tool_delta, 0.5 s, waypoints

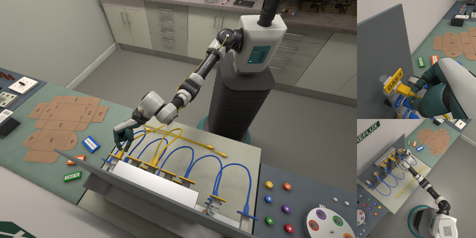R -243 586 269, -13 75 -65, -98 0 19, 0, tips 14 37 124, 16 56 126, 6 45 63, -10 43 56, -22 42 51. Base. Camera 1679, -3 82 57, 100 4 0

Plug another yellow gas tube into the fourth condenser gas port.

R508495509502502499501t502509497i502490497m500500500r499500501l500500500 B500500500
